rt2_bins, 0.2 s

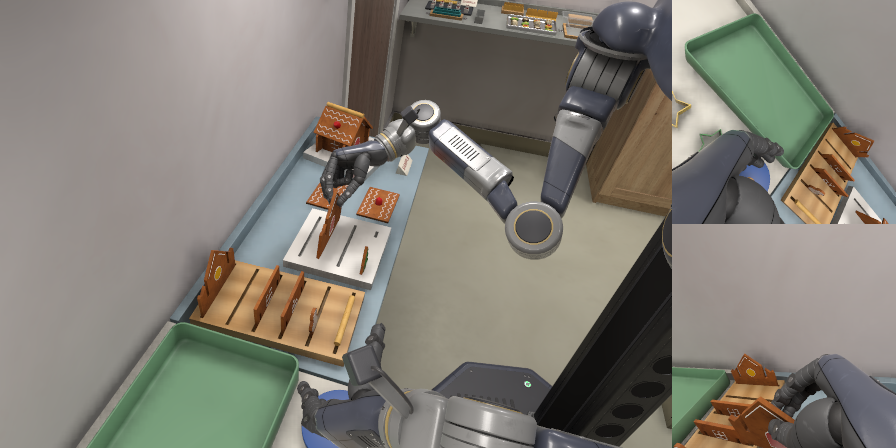R 533 -88 159, 23 76 -61, 97 -20 12, 1, tips 16 38 124, 24 55 125, 7 54 125, -10 43 56, -22 42 51. L 490 315 225, 13 -92 -37, -66 -36 66, 96, tips 15 12 123, 21 -106 124, 4 -106 125, -13 -107 122, -28 -104 102. Base. Camera 492 633 722, 4 -75 -66, -99 -10 5

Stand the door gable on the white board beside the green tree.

0 107 110 117 127 124 127 255 128 128 128 128 128 128 128 128 128 128 128 128 128 128 128 128 128 128 128 128 128 0 128 128 128 128 128 128 128 128 128 128 128 128 128 128 128 128 128 128
